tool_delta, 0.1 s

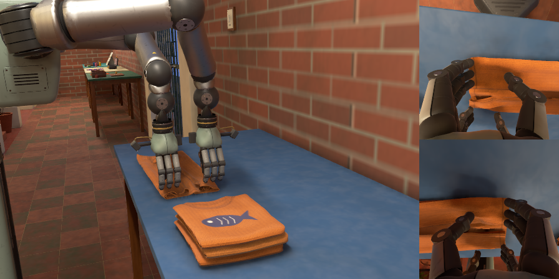R -20 397 1189, -1 100 0, 33 0 -94, 55, tips 0 -37 145, 23 36 147, 0 36 147, -23 36 147. L -147 398 1150, 0 100 1, -32 -1 95, 56, tips 0 38 145, 23 -36 147, 0 -36 147, -23 -36 146. Base. Camera 445, -1 24 97, 100 4 0

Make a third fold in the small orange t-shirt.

R500499502500500500501t500500500i500500500m500500500r500500500 L500500502500500500501t500500500i500500500m500500500r500500500
